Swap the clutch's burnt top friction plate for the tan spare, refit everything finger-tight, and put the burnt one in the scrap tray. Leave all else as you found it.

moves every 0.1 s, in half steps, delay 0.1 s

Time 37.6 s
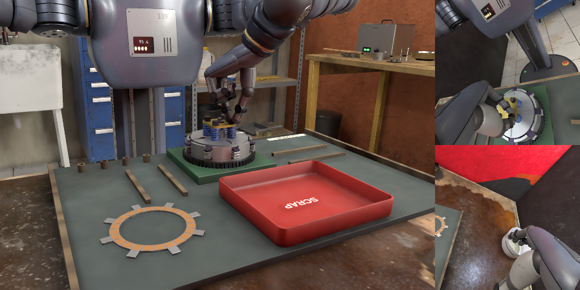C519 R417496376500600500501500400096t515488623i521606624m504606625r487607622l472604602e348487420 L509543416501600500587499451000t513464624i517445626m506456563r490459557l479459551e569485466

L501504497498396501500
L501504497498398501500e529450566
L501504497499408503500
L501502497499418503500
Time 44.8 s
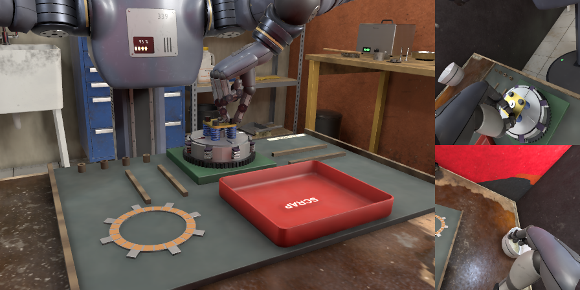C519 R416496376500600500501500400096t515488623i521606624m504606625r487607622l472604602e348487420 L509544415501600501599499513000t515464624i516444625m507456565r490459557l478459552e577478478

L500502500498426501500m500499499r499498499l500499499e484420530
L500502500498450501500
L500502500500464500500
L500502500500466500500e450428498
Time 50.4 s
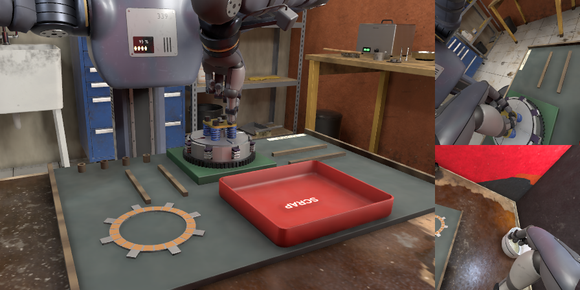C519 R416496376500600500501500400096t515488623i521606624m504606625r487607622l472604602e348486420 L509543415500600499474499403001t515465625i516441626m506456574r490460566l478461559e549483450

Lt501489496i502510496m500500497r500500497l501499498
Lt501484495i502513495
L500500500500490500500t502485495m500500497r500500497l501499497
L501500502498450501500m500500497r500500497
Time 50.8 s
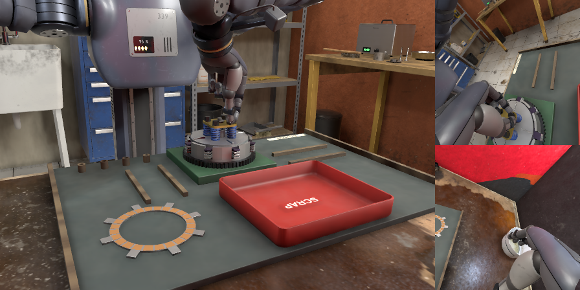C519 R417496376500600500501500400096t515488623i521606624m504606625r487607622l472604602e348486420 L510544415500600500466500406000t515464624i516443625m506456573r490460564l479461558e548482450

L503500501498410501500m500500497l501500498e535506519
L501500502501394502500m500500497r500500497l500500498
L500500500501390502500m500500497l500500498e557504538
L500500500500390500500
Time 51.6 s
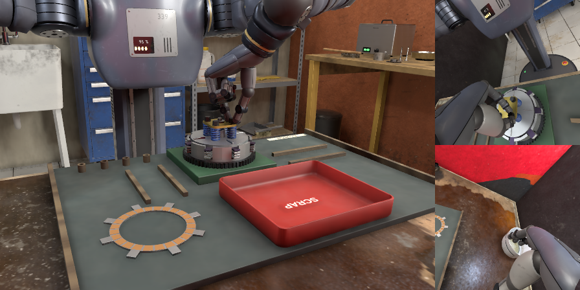C519 R417496376500600500501500400096t515488623i521606624m504606625r487607622l472604602e348486420 L510544415501600500587499451000t514463624i516443625m507456565r490459558l478459553e569483466

L500500500499392503500m500499498r500499499l500499498e543464574
L500500500498400501500
L499500498498406501500e503428548
L499498498499424503500r500499499
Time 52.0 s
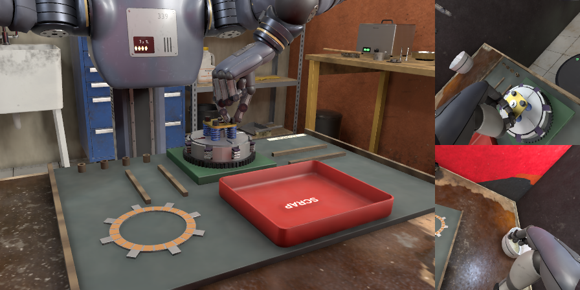C519 R417496376500600500501500400096t515488623i521606624m504606625r487607622l472604602e348486420 L510544415501600500596499529000t515463624i516443625m507455563r490459557l478458551e578475481

L499498498501446502500
L499500498500458500500e458426503
L497500499500462500500
L497498499500462500500
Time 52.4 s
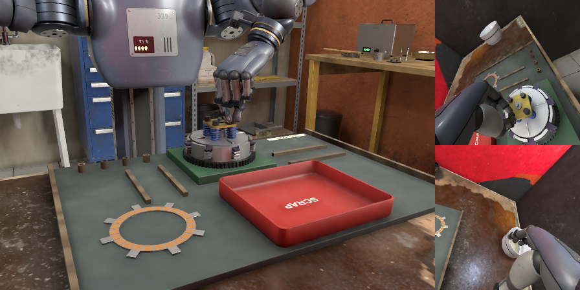C519 R417496376500600500501500400096t515488623i521606624m504606625r487607622l472604602e348486420 L510544415500600501575500566000t515463624i516443625m507455563r490458556l478458551e573459485

L500500500500462500500e422418491
L500500500499466498500e444448493
L500500500502470499500e473476495
L500500500501470502500e499500498
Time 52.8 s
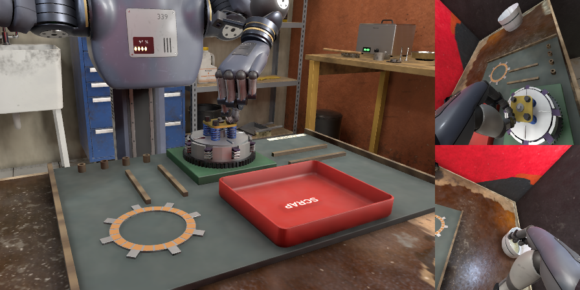C519 R416496376500600500501500400096t515488623i521606624m504606625r487607622l472604602e348486420 L509544415501600500551500586000t515463624i516444625m507455563r490458556l478458551e559443484

L500500500500470500500
L500500500500472500500e532532499
L501500497500472500500e533536496
L501500497500472500500
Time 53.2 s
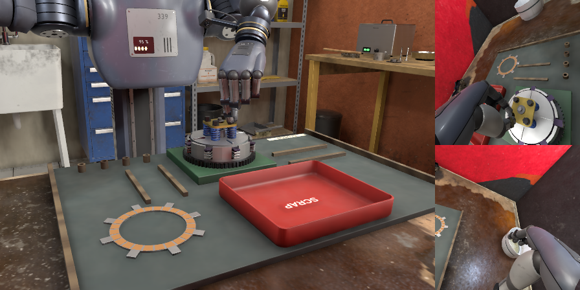C519 R417496376500600500501500400096t515488623i521606624m504606625r487607622l472604602e348486420 L509544415500600501531499595000t515463624i516444625m507455563r490458556l478458551e562446484

L500500500500460500500
L500500500500430500500
L499500498500404500500e467512446
L501500497500394500500
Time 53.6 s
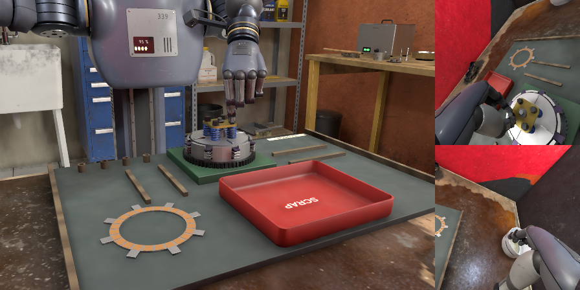C519 R417496376500600500501500400096t515488623i521606624m504606625r487607622l472604602e348486420 L510543415500600501496499600000t515463624i516444625m507455563r490458556l478458551e563450480

L501500497500392500500
L501500497499390498500t504486496r499499500e432516429
L502500499501390497500e449536434
L502500499502390499500
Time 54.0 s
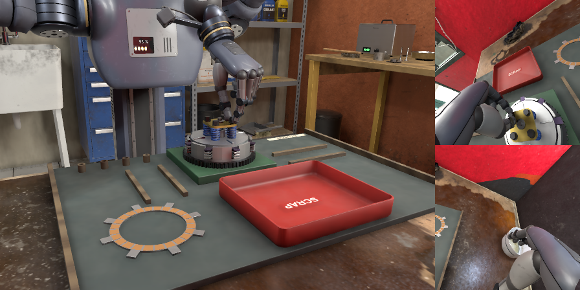C519 R416496376500600500501500400096t515488623i521606624m504606625r487607622l472604602e348486420 L510543415499600499425500566000t515464624i516444625m507455563r490458556l478458551e550452466

L502500499501390502500
L500500500500390500500
L500500500502418499500t502490497i501507498e469518473
L501498497502500499500t500498499i500502499
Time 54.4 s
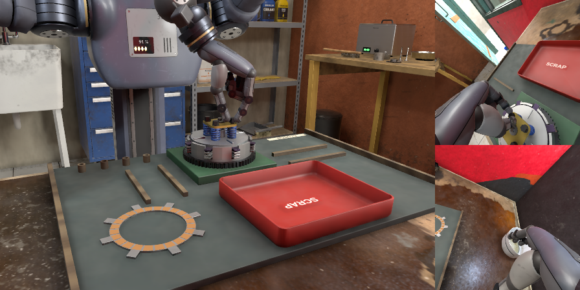C519 R416496376500600500501500400096t515488623i521606624m504606625r487607622l472604602e348486420 L510543415500600499401500489000t516464624i516444625m507455563r489457556l478458551e541459455

L502498499501574502500t500502500i500499500
L502496499501604502500t500503500i500498500
L500496500500610500500t500503500i500498500e571500541
L500496500500610500500
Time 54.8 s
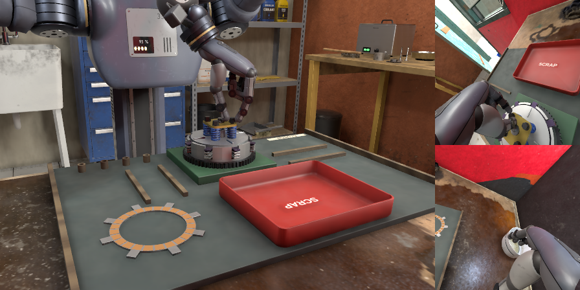C519 R416496376500600500501500400096t515488623i521606624m504606625r487607622l472604602e348486420 L510543415500600500403500523003t516466625i516442625m507455563r489457556l478458551e545457459

L500498500501608502500
L500498500500608500500t500501500i500499500m500501503r500501502l500501502e582508569
L501500502500608500500i500498500r501503504l500501503
L498500501500604500500i499498500m500501508r500502507l501502506e572522571
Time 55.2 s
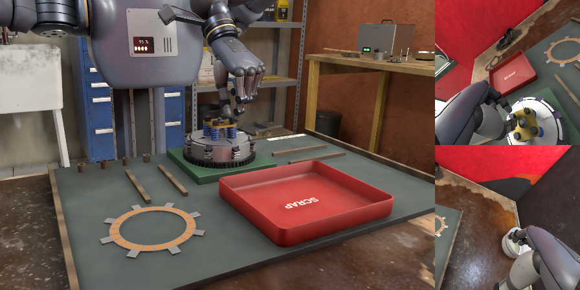C519 R417496376500600500501500400096t515488623i521606624m504606625r487607622l472604602e348486420 L510542415500600501452500588005t516468624i516441625m507455563r489457556l478458551e563460471

L500500500501598502500t499500500m500500504l501501503
L500500500501584502500m500500503r500500504e540514549
L502500499499570503500m500500502l500500502
L501500497499562503500r500500502
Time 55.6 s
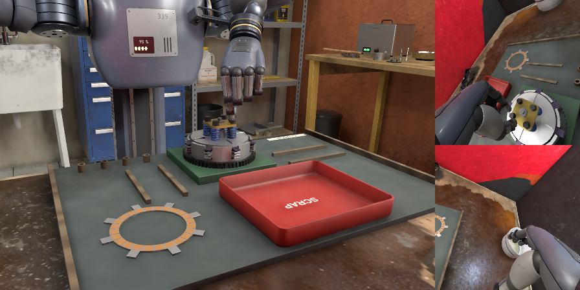C519 R417496376500600500501500400096t515488623i521606624m504606625r487607622l472604602e348486420 L509542415501600501523499597006t515468624i515439625m507456569r490459563l478460555e575464484

L502500499501560502500r500500502e519530512
L500500500500560500500m499500502r500500502l500500502e527558505
L500500500500562500500m499500502e528582496
L502500499500564500500m500500502e522590490
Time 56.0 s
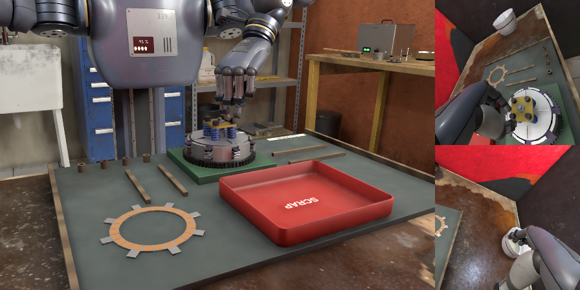C519 R416496376500600500501500400096t515488623i521606624m504606625r487607622l472604602e348486420 L509542415500600501564499577006t515468624i515439625m507456571r490459565l478460558e580471487

L500500500500574500500m500500502l501500501e510600477
L500502500500588500500e493596458
L500502500500598500500
L500500500500606500500l500501500
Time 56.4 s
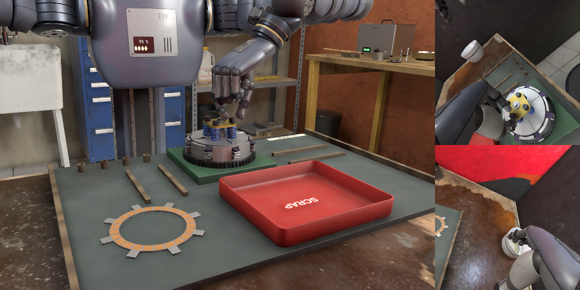C519 R417496376500600500501500400096t515488623i521606624m504606625r487607622l472604602e348486420 L509542415500600501592499539006t515468624i515439625m506456573r490459566l478460559e582491481

L498500501498610501500e445514423
L498500501500610500500
L500500500499610498500e432492428
L500502500499610498500e427484432
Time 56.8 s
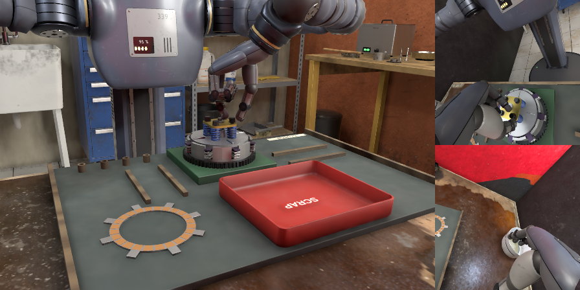C519 R417496376500600500501500400096t515488623i521606624m504606625r487607622l472604602e348486420 L509542415499600500587501452006t515468624i515439625m506456574r490459566l478461559e571497466

L500504500499610496500e429472442
L502504499499610496500t500499500e431444454
L502502499499610496500t500495500i500504500e436428467
L503502501499608496500e444438476
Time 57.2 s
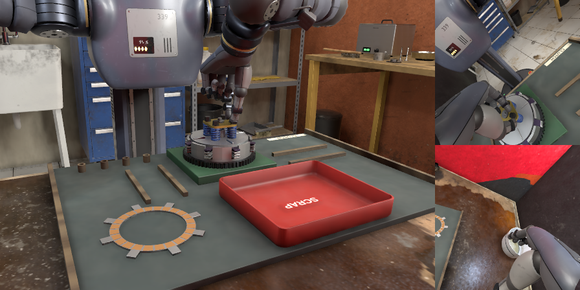C519 R417496376500600500501500400096t515488623i521606624m504606625r487607622l472604602e348486420 L509543415499600500523500403006t515468624i515439625m506456574r490459566l478461559e556490453

L503502501499580498500t500495500i500504500
L502500499500536500500t500500499i500505500
L502500499t500497499i500502499
Lt501491497i501507497m500500498r500500498l501499499
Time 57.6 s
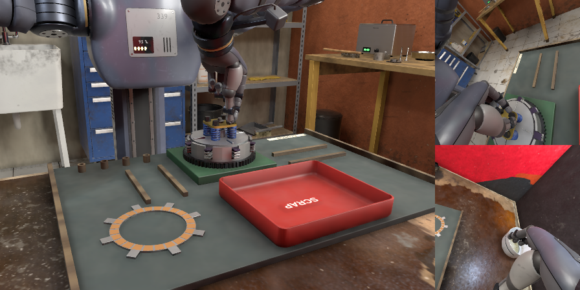C519 R416496376500600500501500400096t515488623i521606624m504606625r487607622l472604602e348486420 L509543415499600500466500406001t515465625i516442626m506456574r490459566l478461559e548483450

Lt501485495i502512495m500500497r500500497l501499497
L500500500499470498500t502485495i502513495
L500500500499426498500m500500497r500500497e521504511
L500500500500400500500m500500497r500500497l500500498
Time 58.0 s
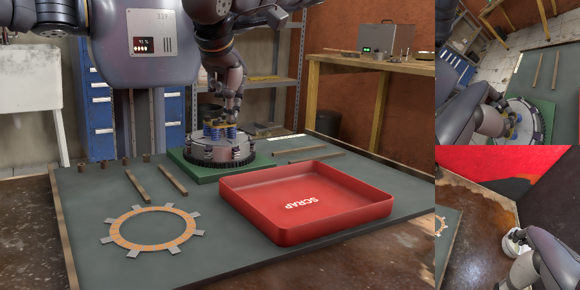C519 R416496376500600500501500400096t515488623i521606624m504606625r487607622l472604602e348486420 L510543415500600500475500403000t515463624i516443625m506456572r490459564l479460557e549483450

L500498500499392503500m500500497l500500498e556508534
L500500500499390503500m500500497r500500497l500500498e565500546
L500500500500390500500m500500497l500499498
L500498500500392500500e570492565
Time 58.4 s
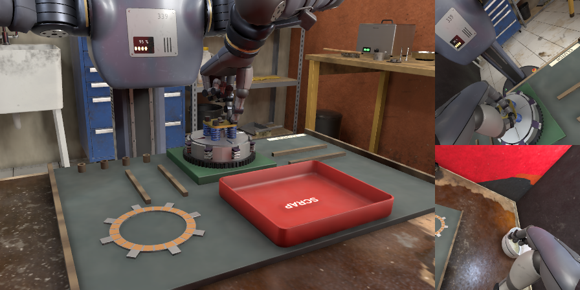C519 R417496376500600500501500400096t515488623i521606624m504606625r487607622l472604602e348486420 L509543415500600499552499414000t515463624i516443625m506456568r490460561l479460555e560484457

L500500500499392503500m500500497r500499497l500499498
L500500500498392501500e561480577
L500498500500390500500e548462576
L499500498500394500500m500499498r500499499l500499499
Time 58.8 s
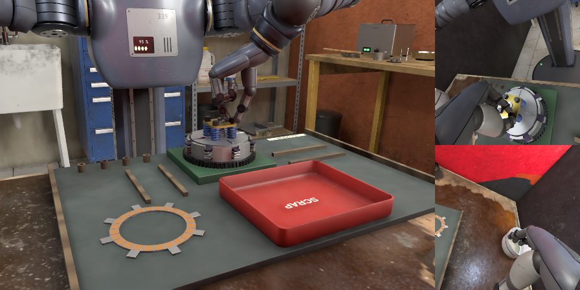C519 R417496376500600500501500400096t515488623i521606624m504606625r487607622l472604602e348486420 L510543415501600500598499480000t515463624i516443625m506456565r490459558l478459552e574481472

L499500498498400501500e513436557
L500498500499414503500
L500498500499436503500m500500499r499499499e479424523
L499500498498454501500
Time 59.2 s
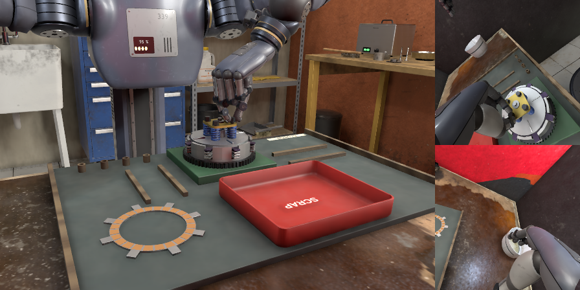C519 R417496376500600500501500400096t515488623i521606624m504606625r487607622l472604602e348486420 L510543415500600501585499552000t515463624i516443625m506455563r490458557l478458551e577468484

L499500498500460500500
L499500498500460500500
L499500498499460498500e417410491
L500498500500464500500e433436493
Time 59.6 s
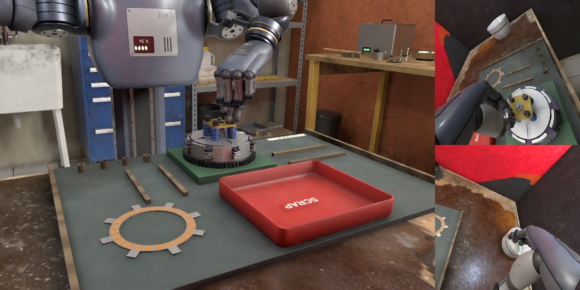C519 R417496376500600500501500400096t515488623i521606624m504606625r487607622l472604602e348486420 L510543415500600500564500577000t515463624i516444625m506455563r490457556l478458551e567451485

L500500500503470501500e464470496
L502500499502472499500e486490497
L500500500500472500500
L499500498498470501500
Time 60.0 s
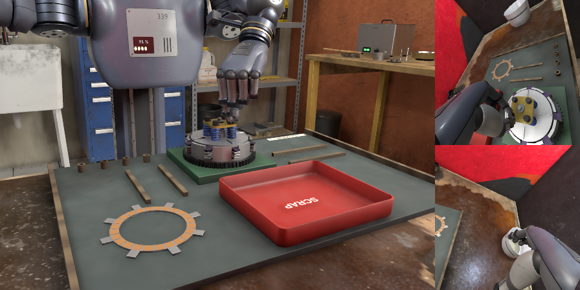C519 R417496376500600500501500400096t515488623i521606624m504606625r487607622l472604602e348486420 L510543415500600501544499590000t514463624i516443625m506455563r490457556l478458551e558442484

L499500498500470500500e533534498
L501500497500472500500
L502500499500470500500e519526493
L500498500500444500500
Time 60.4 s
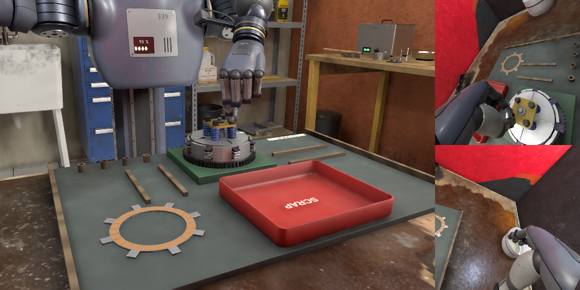C519 R417496376500600500501500400096t515488623i521606624m504606625r487607622l472604602e348486420 L510543415500600501525499597000t514463624i516444625m506455563r490457556l478458551e564448483

L501500497500416500500e481516456
L501500497500400500500
L502500499500394500500t503486496i502511496
L502500499499392498500
